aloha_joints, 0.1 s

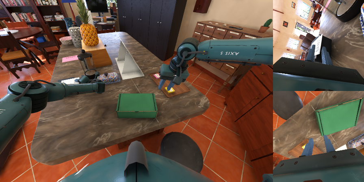R joints 109 40 -110 101 -80 66 59, 498 -141 172, 16 17 -97, 0 98 17, 35. L joints 77 23 -116 55 19 -87 45, 659 393 80, 48 86 -19, 11 -27 -96, 22. Torso joints 495. Base. Head 0 43. Camera 112 0 508, 73 0 -68, 0 -100 0
[1.347, 0.406, -2.021, 0.962, 0.336, -1.514, 0.787, 0.20, 1.899, 0.703, -1.926, 1.766, -1.399, 1.157, 1.026, 0.32, 0.495, 0.000, 0.000, 0.000, -0.001, 0.752]

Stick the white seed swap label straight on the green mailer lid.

[1.347, 0.405, -2.021, 0.963, 0.336, -1.514, 0.787, 0.19, 1.899, 0.703, -1.926, 1.766, -1.399, 1.157, 1.026, 0.32, 0.495, 0.000, 0.000, 0.000, 0.001, 0.751]
